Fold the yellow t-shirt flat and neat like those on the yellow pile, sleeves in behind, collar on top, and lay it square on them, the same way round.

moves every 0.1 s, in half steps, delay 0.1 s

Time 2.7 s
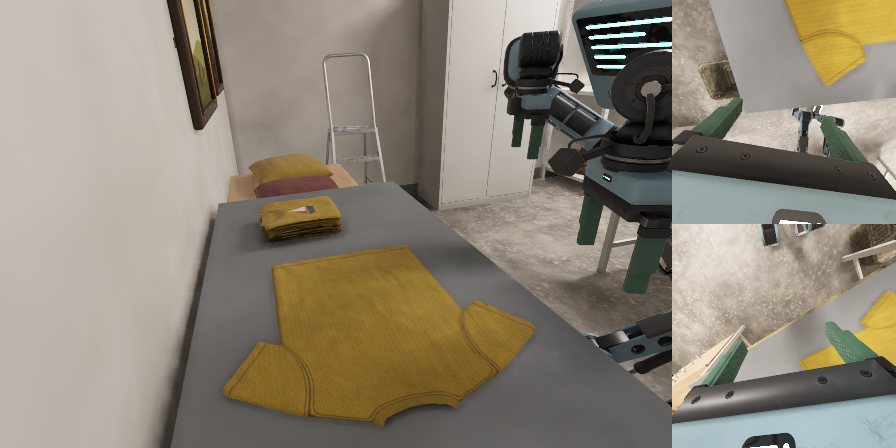C524 R607560470500600500487500401110e636531536 L585569357500600500512500599110e648523312

hold
B503499502
B511496507
B521492513
B532488519
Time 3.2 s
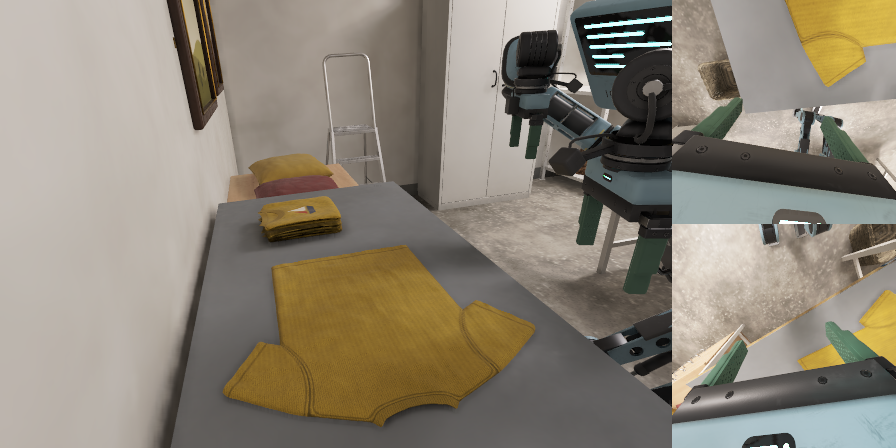C524 R603559470500600500489500401110e629531537 L583568356500600500510500600110e646523313

B542484525
B549482531
B555480535
B559479536
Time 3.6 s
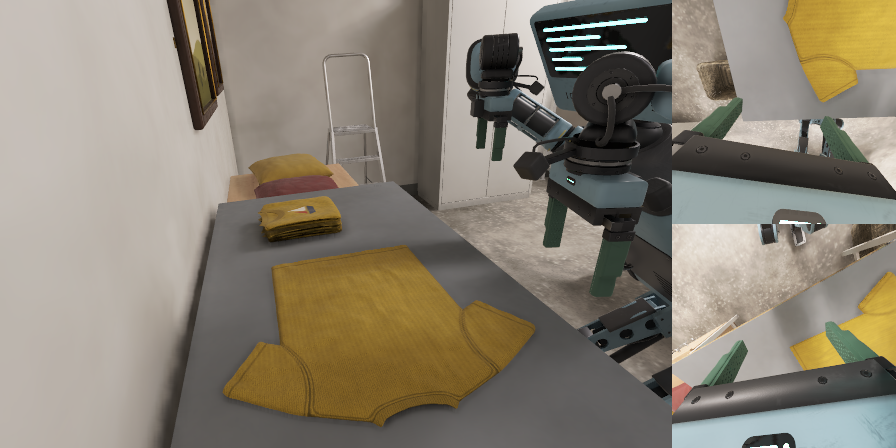C524 R579560470500600500498500400110e601531539 L570568355500600500501500600110e637523317

B562478538
B563478538
B562479538
B557480536
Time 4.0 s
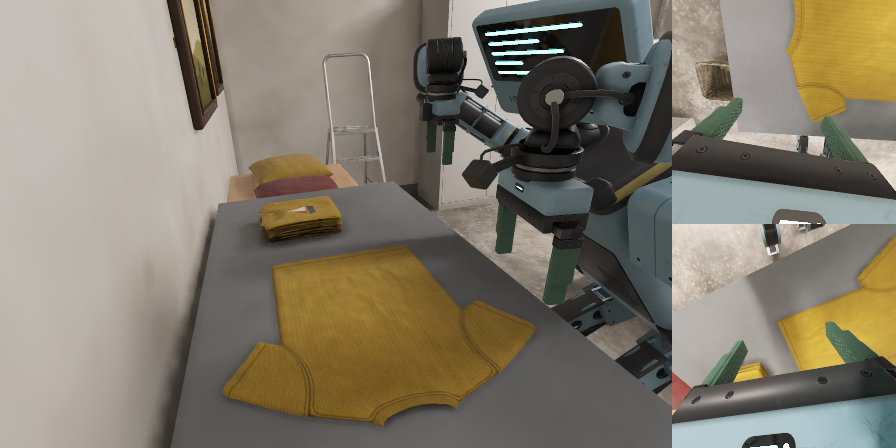C524 R546560467500600500510500401110e563531538 L551569352500600500488500599110e625523322

B552481533
B545483528
B537487523
B528490517
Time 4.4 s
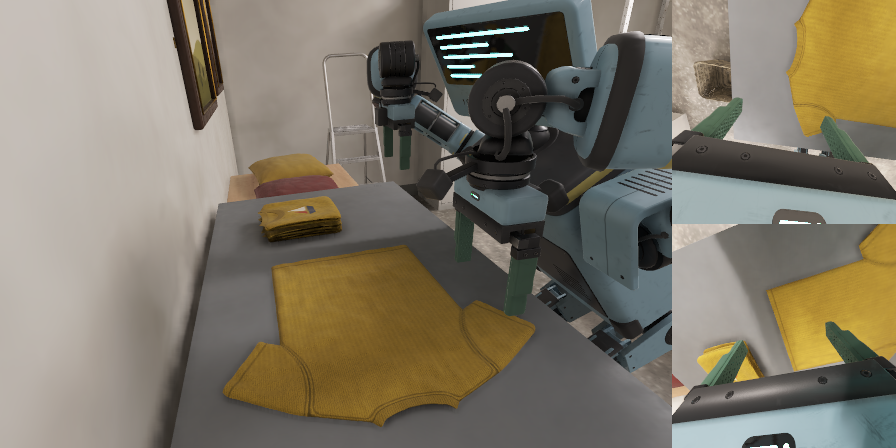C524 R527560463500600500518500402110e535531534 L541569349501600500481500598110e615523325

B517494511
B507497505
hold
hold
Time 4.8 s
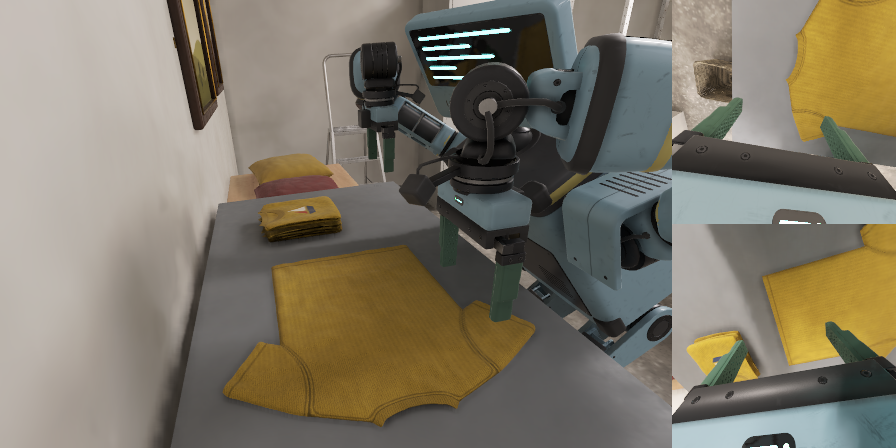C524 R523560461500600500520500402110e528531533 L539568347500600500479500598110e613523325

hold
hold
hold
hold
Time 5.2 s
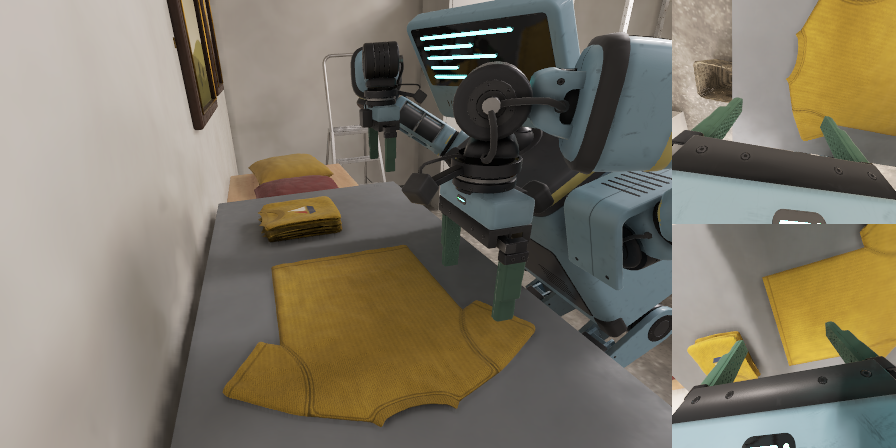C524 R523560461500600500520500402110e528531533 L539569347500600500479500598110e613523325

hold
L499500498
L500498494501498502500
L503496489503498503500
L503494482504498505500
L505494475504496507500e521506494
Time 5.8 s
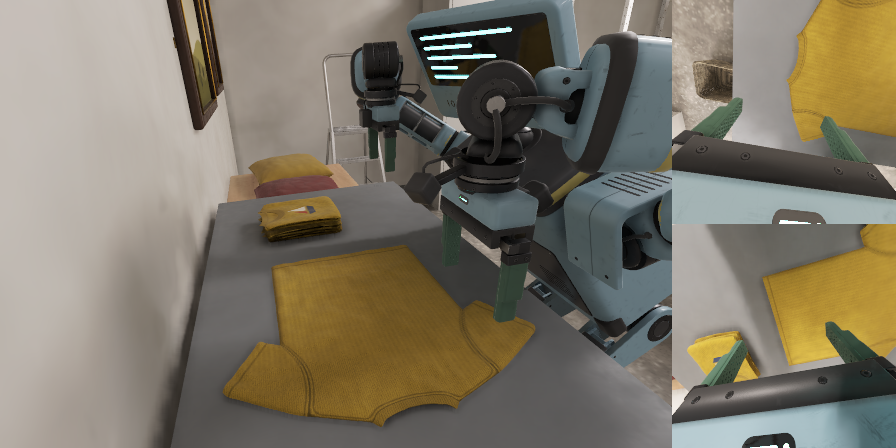C524 R523560461500600500520500402110e528531533 L539568346499600501478498598110e615525324

L505494469505494509500e527508492
L506492465507494510500e530514489
L509492460508494512500e533520486
L509494455508492512500e537524483
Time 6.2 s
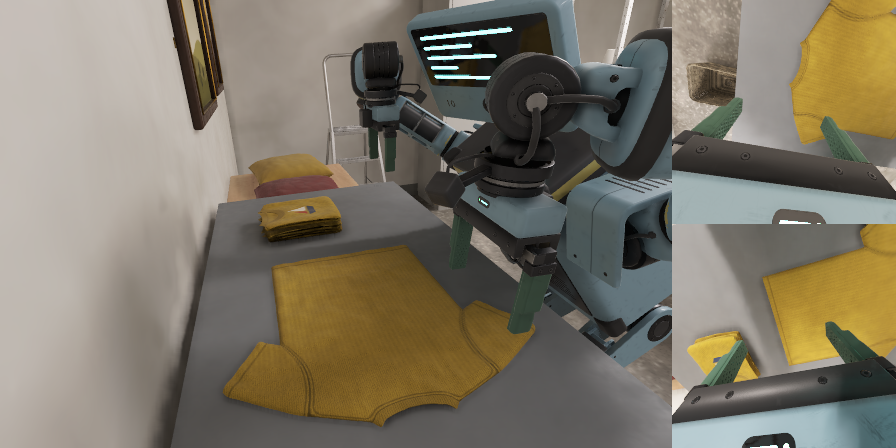C524 R522560461500600500520500402110e528531533 L541566337490599506474491596110e622528321

L510494451510492514500e536528481
L511498448511494515500e540534479
L511502446512494517500e540540479
L511504446514494519500e538546480
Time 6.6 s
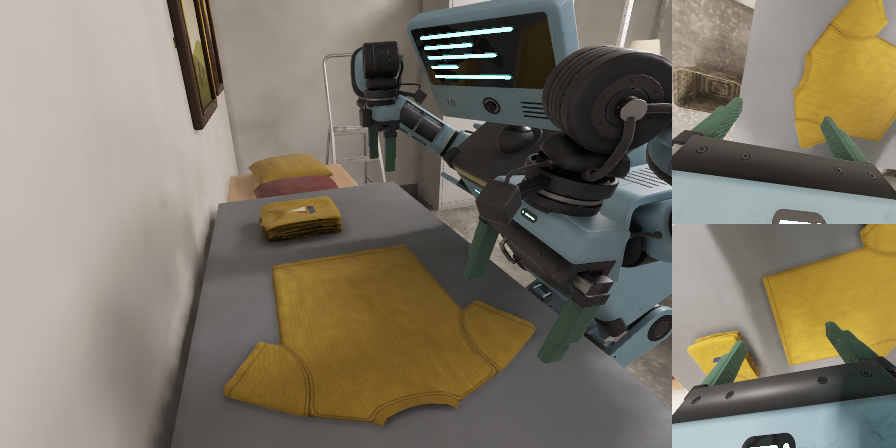C524 R523560461500600500520500402110e528531533 L543565328480597513471482594110e630535317

L509508447514494519500e536550481
L507514448515496521500e532556480
L502520451517498520500e525562480
L497526457517498520500e517566480
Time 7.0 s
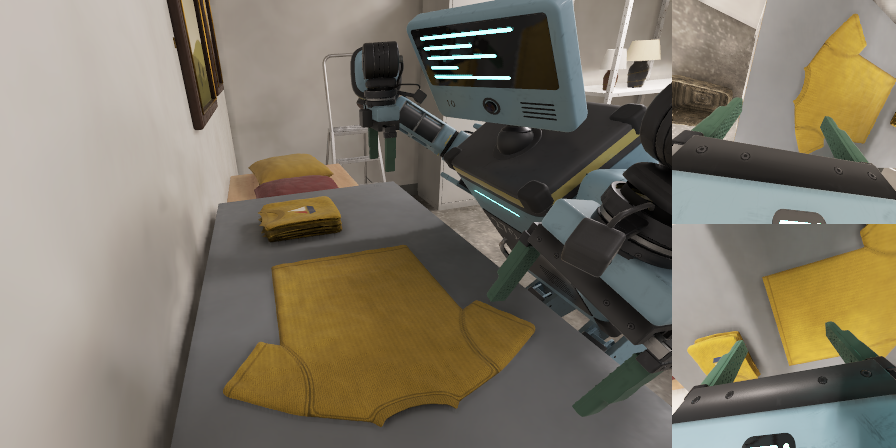C524 R523560461500600500520500402110e528531533 L545568315463590524472464589110e636547313

L490530461515500521500e509568481
L484532467515502523500e503570482
L473536475515504523500
L464538486515508521500
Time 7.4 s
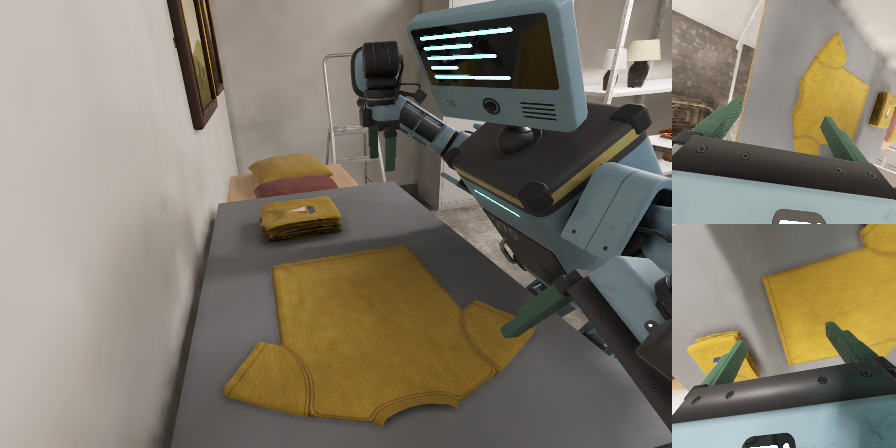C524 R523560461500600500520500402110e528531533 L543574308450580533478451585110e637563309

L455538495515510521500e469566487
L445534506513512521500e461570489
L434530518510514520500e450562492
L425524529506516521500e441550497
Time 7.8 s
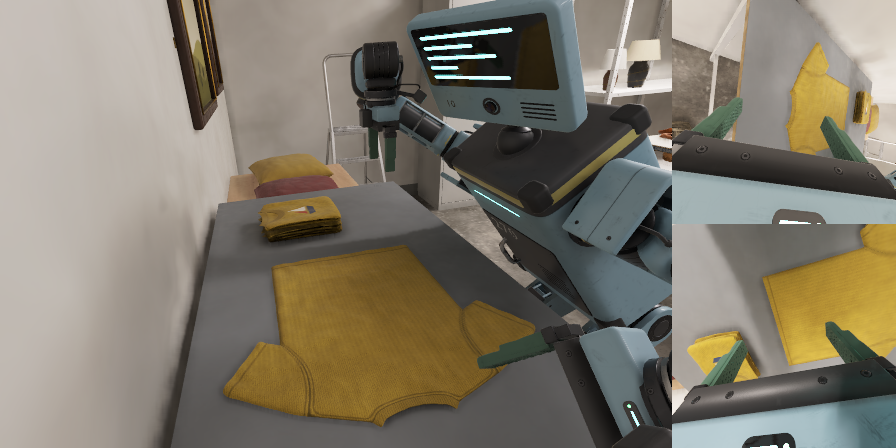C524 R523560461500600500520500402110e528531533 L533581307442568545493441580110e629577307

L417518542505520522500e429548501
L414512554504520520500e426536504
L414504560501520518500e425524508
L412500569497520518500e416514511
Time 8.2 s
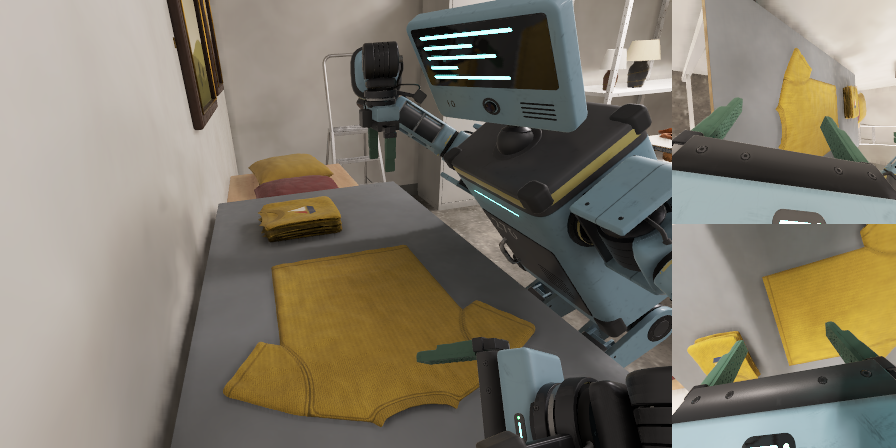C524 R522560461500600500520500402110e528531533 L515585316440557556513438577110e612585308

L410498576493520512500e409504517
L412500581492520509500e406496522
L415504585489520504500e406488529
L417510586485518498500e406480535
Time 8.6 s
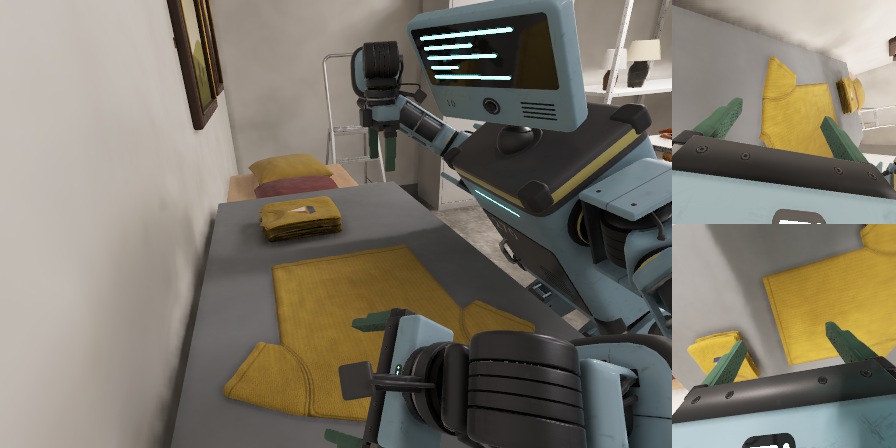C524 R523560461500600500520500402110e528531533 L496586333445555563531443577110e592585313

L423512582482516495500e408470541
L432514577478512490500e413464545
L440514571474510489500e423462549
L448514562471508488500e428458551
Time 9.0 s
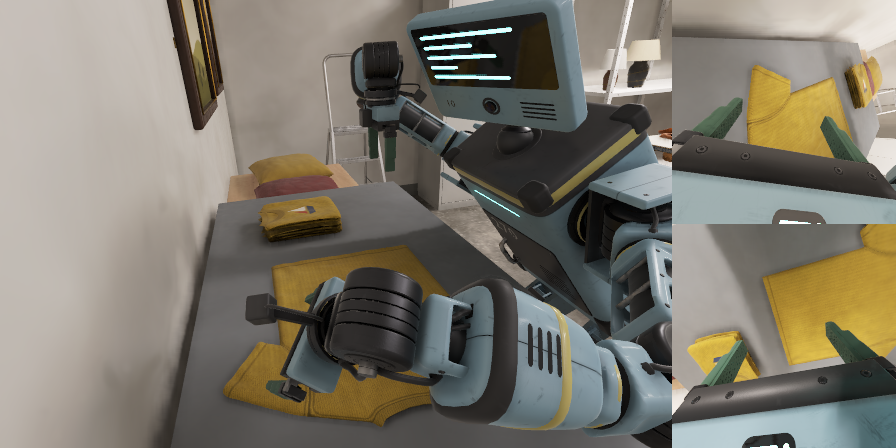C524 R523560461500600500520500402110e528531533 L479589350456567560537453580110e573577322

L456508553472506490500e438454550
L462504547472504490500e447456552
L467498537470500492500e453460550
L471496530470500492500e463458549
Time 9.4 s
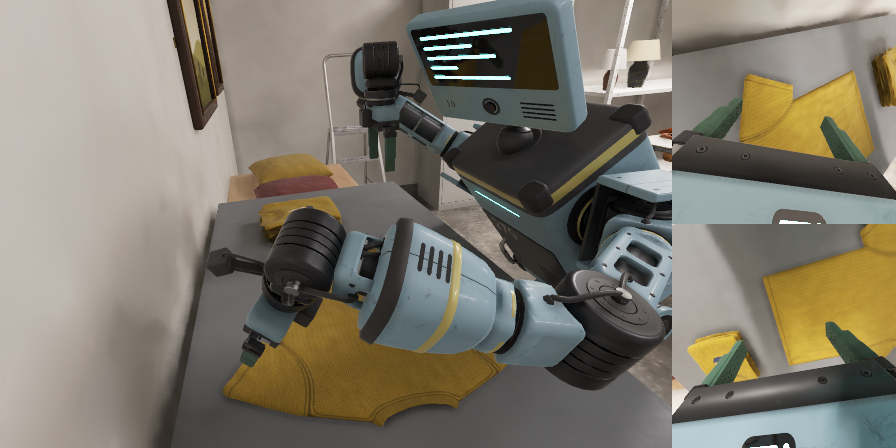C524 R523560461500600500520500402110e528531533 L470590361464581546537468587110e561568334

L474492525471500494500
L477486522474498496500
L482484516476498497500
Re500498500 L486484510479498498500e485468534
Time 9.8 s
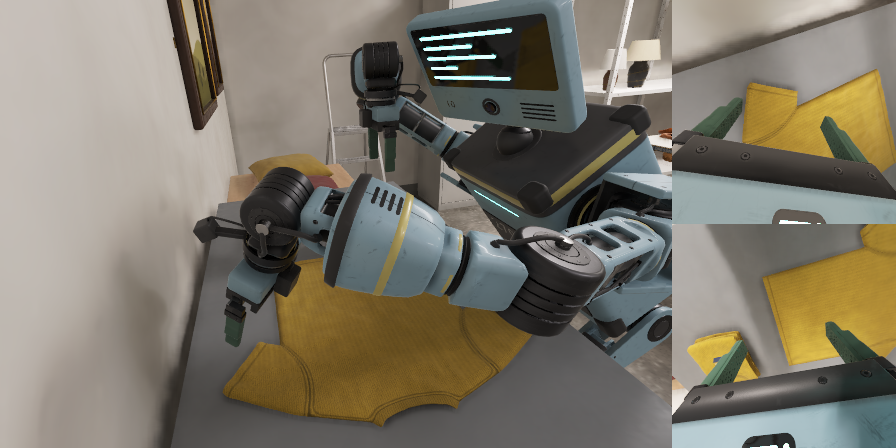C524 R523560462500600500520500402110e528531533 L464588367468591526536486592110e554560344

L490484507481498500500e492466528
L492484507484498501500e492474523
L494488506487498500500
L494490502492498500500
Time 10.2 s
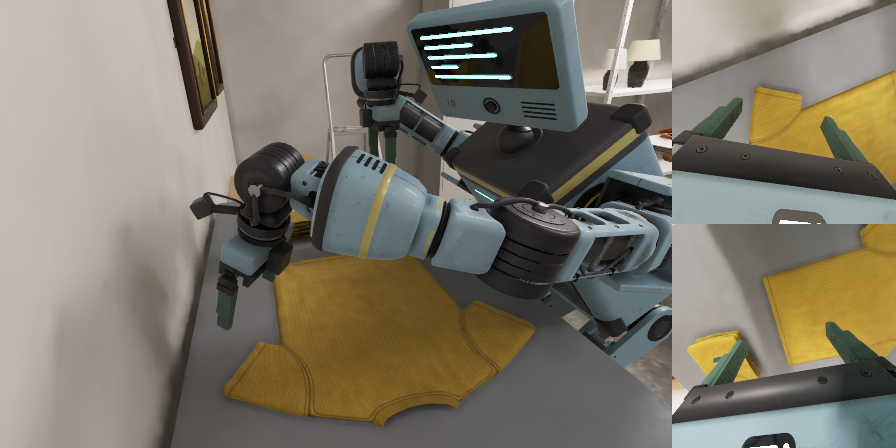C524 R523560461500600500520500402110e528531533 L462585368468594515535497594110e552555349

L496494501494498502500
hold
L500500500500500500500
hold
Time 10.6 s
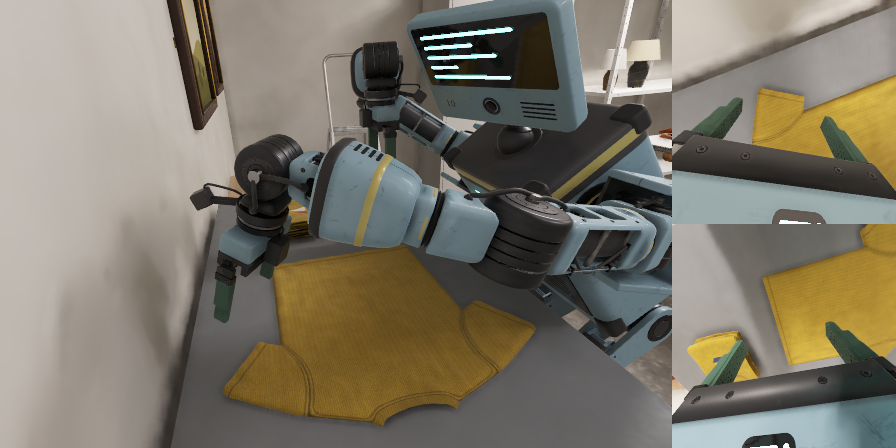C524 R523560461500600500520500402110e528531533 L462584368467594511534500594110e552554350

hold
R465520494500500500494 L494510502499500498493
R429542488501500502488 L490520503499500496486
R416554486 L488526502
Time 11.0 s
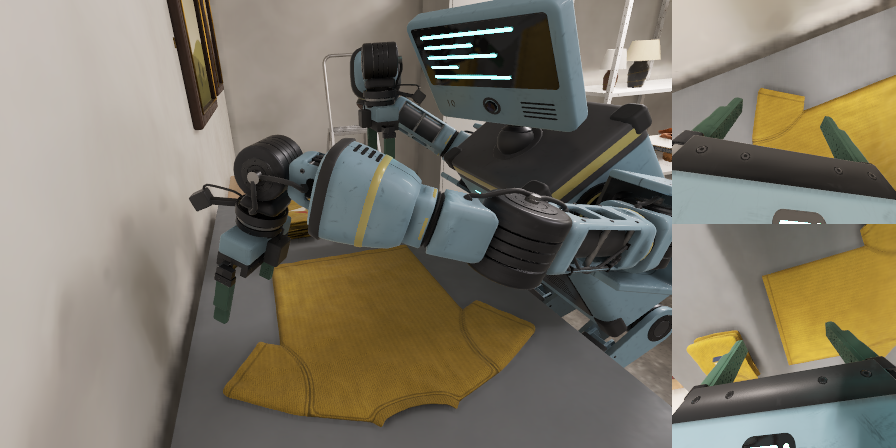C524 R515564460499600500520500402098e526534532 L461586368469594511534500594096e551555352

R420550485499500502494e481528485 L489526499499498496493
R424546485e485524484 L492522500
R427546487499498502494 L492522502499498496493
R429546488 L492524500
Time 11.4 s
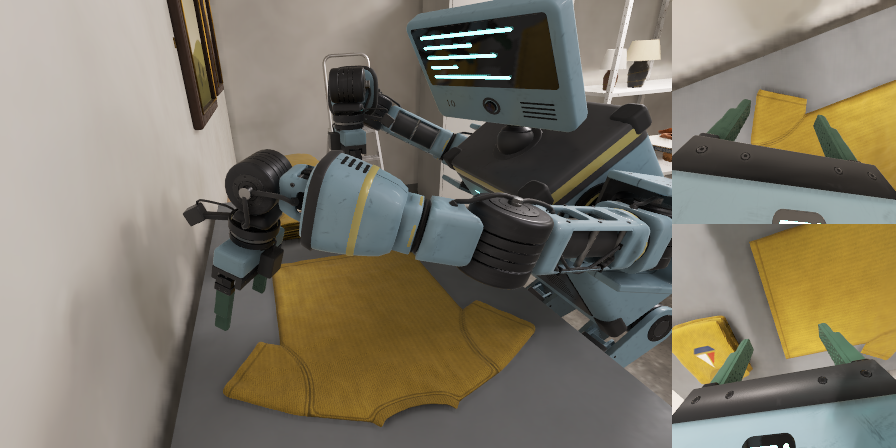C524 R501573458499600500520500402086e522540528 L459590369471595510533500595083e548557355

R431544488499500502493 L492524500499500496494
R436544488 L492524500
R438544490499500502494 L492522500499498496493
R442542488 L494522502
